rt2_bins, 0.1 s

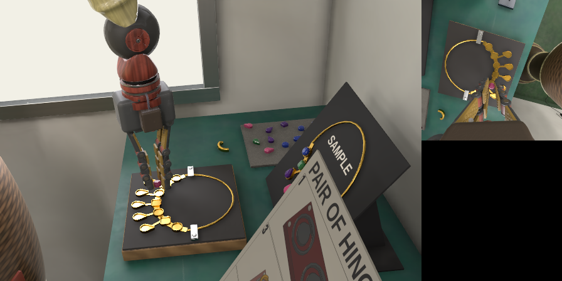R 353 251 72, 0 0 -100, -77 -63 0, 14. Camera 660 -314 567, -27 79 -55, 96 29 -6

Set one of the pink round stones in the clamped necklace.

0 128 128 127 128 128 128 234
